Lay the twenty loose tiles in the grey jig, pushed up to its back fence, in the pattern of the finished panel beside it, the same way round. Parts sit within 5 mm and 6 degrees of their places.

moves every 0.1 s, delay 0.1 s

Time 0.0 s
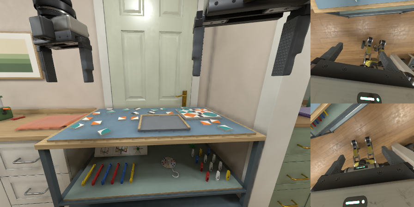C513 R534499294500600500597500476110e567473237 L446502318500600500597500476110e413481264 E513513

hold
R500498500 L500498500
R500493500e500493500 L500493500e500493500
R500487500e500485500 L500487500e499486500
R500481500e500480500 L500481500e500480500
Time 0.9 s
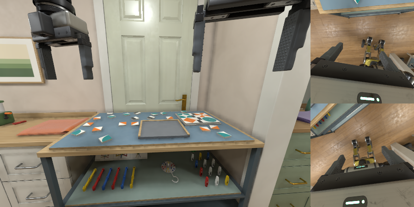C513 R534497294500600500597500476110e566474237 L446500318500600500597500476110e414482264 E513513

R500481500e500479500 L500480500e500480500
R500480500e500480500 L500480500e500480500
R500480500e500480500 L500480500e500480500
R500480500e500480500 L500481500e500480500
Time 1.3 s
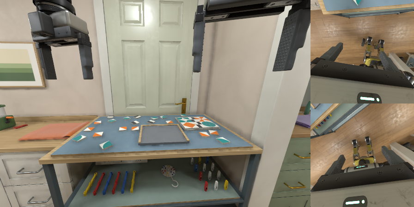C513 R534497294500600500597500476110e566474237 L446500318500600500597500476110e414482265 E513513

R500480500e500480500 L500480500e500480500
R500480500e500480500 L500480500e500480500
R500481500e500480500 L500480500e500480500
R500481500e500480500 L500481500e499480500
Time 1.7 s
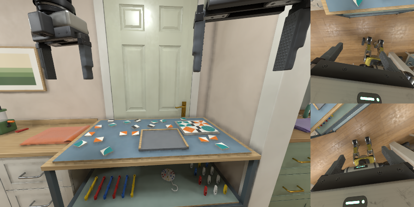C513 R534497294500600500597500476110e566474238 L446500318500600500597500476110e414482265 E513513

R500483500e502479499 L500484500e498481500
R500489500e503482498 L500489500e496484499
hold
hold
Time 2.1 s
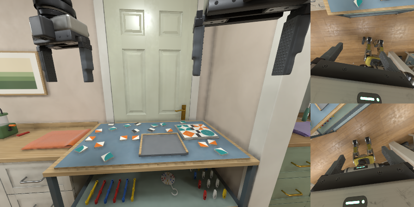C513 R534499295500600500597500476110e567474237 L446502318500600500597500476110e413482264 E513513

hold
hold
hold
B500500501
B502500508
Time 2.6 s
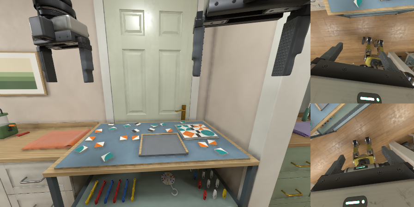C513 R534499294500600500597500476110e567473237 L446502318500600500597500476110e413481264 E513513

B505500521
B509500535
R499500501 L499500500 B512501548
L499500500 B515501558
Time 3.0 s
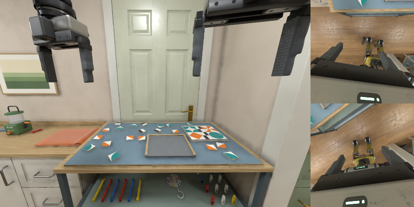C513 R534499295500600500597500476110e567473235 L446502318500600500597500476110e413481265 E513513

B517501566
R499500500 L499500500 B518501571
B518501574
B518501574
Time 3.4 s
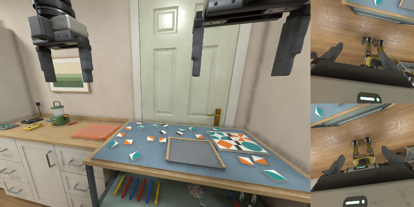C513 R534499295500600500597500476110e567473234 L446502318500600500597500476110e413481266 E513513

B517501570
B516501564
B514501556
B511501545
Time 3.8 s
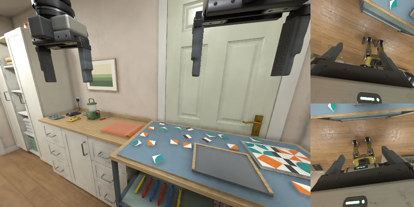C513 R534499295500600500597500476110e567473235 L446502318500600500597500476110e413481265 E513513

B508500532
L501500500 B505500519
B504500509
R501499500 B509500512
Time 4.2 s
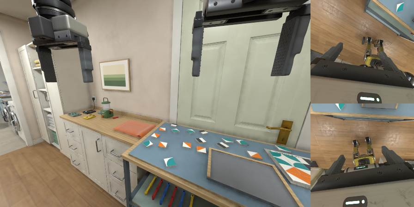C513 R534499295500600500597500476110e567473237 L446502318500600500597500476110e412481264 E513513

L501500500 B521500526
L500500502 B534501543
B544502555
L498501502 B550503564
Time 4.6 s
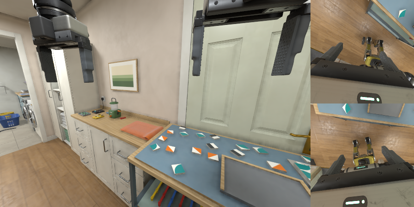C513 R534499295500600500597500476110e566473233 L446502318500600500597500476110e413481264 E513513

B554504569
R499500500 B554504569
B551503565
B544502557
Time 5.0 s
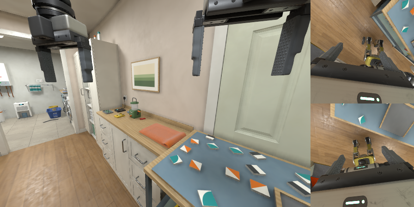C513 R534499295500600500597500476110e566473232 L446502318500600500597500476110e413481263 E513513

B535502546
L500499498 B524501532
B511500516
R501500498 L502499499
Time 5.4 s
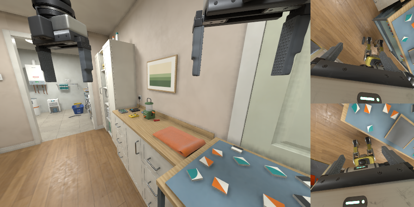C513 R534499295500600500597500476110e567473236 L446502318500600500597500476110e413481264 E513513

L502499498
hold
hold
hold
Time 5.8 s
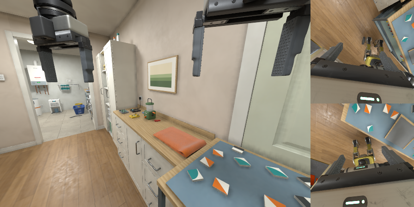C513 R534499295500600500597500476110e567473237 L446502318500600500597500476110e413481264 E513513

hold
hold
E490504
E467514
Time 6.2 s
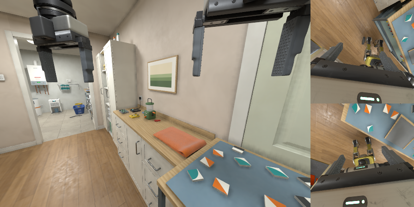C513 R534499295500600500597500476110e567473237 L446502318500600500597500476110e413481264 E513513

E435527
E403540
E376551
E359559
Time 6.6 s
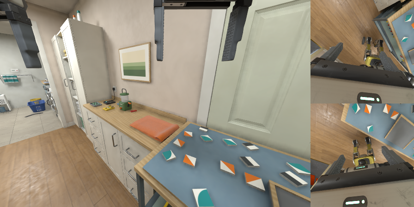C520 R513496301500600500600500505110e561470256 L422499299500600500600500505110e406479238 E497520

E354561
E360559
E378551
E405539
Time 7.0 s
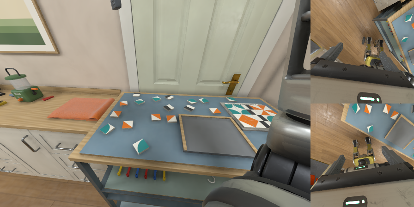C534 R468490296500600500579500562110e533464286 L395493241500600500578500562110e417473182 E462535

E441524
hold
hold
hold
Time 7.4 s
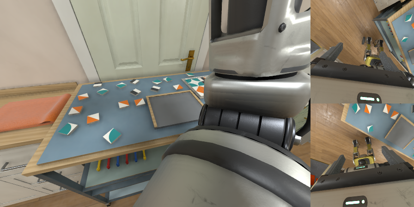C541 R451488286500600500560500580110e517462294 L395491214500600500560500580110e432470162 E446541

hold
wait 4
R500501503499501500500
R501503506498502500500
R502504510498502499500e501503512
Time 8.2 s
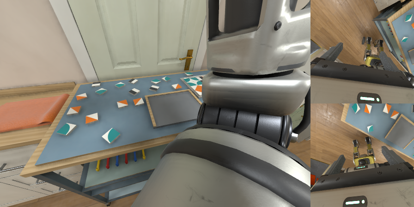C541 R451488286500600499560501580110e517462294 L395491213500600500559500581110e432470162 E446541

R502505513497503499500e500505517
R502507516496504499500e502507521
R503510519495506499500e503509524
R504511522494507499500e504511527
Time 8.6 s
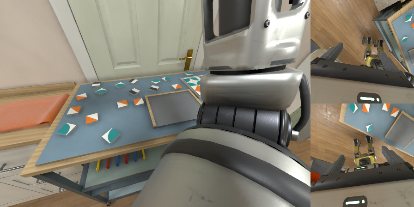C541 R452491292501600494564504577110e517464301 L395491213500600500559500581110e432470162 E446541

R505514525494507499500e505514530
R507517528493508498500e506517533
R508519530493510498500e508521534
R509522532492511498500e510524535
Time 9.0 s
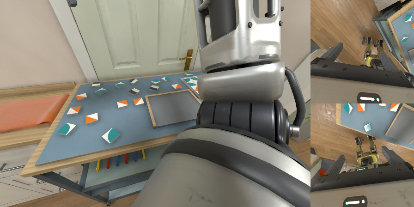C541 R455498304502599484573510568110e520470314 L395491213500600500559500581110e432470162 E446541

R510525534492512498500e512528536
R512528535492514498500e515531536
R515531536493515498500e518535534
R518534536493516497500e521538531
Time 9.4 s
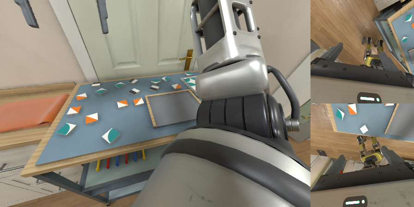C541 R459509318500596472585515550110e525482329 L395491213500600500559500581110e432470162 E446541

R520537536493518497500e524540528
R523539535493520496500e528542524
R527541534493521496500e531543519
R531542533494522496500e535543513
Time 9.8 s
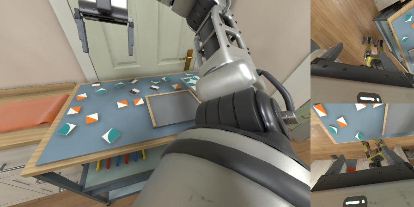C541 R469526334495592462596514523110e535500342 L395491213500600500559500581110e432470162 E446541

R534541532496523496500e538542507
R537540531496523496500e540539501
R541539530497523497500e542536495
R545537529498523497500e544533489
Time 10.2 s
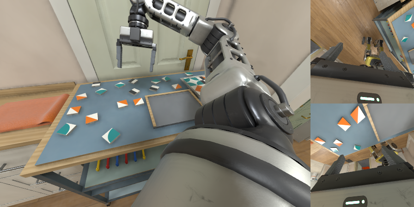C541 R484543348486590458599509488110e552518345 L395491213500600500559500581110e432470162 E446541

R549534527499523497500
R552531524500523497500
R555529521501523496500
R558526518502523495500e540517471
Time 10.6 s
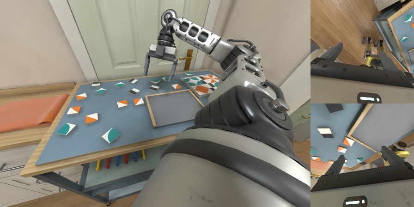C541 R506558359476590464589505454110e571530338 L395491213500600500559500581110e432470162 E446541

R560523514503522495500e538511468
R561520510503522494500e535508465
R562516506503521492500e531506464
R561512502504520492500e528501463
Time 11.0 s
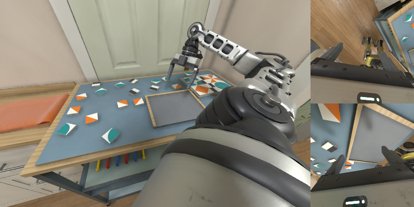C541 R532568364473593476568501427110e587536324 L395491213500600500559500581110e432470162 E446541

R559510498504519491500e524498464
R557506496504518491500e521496464
R554503494504516491500e517493467
R551500491503515491500
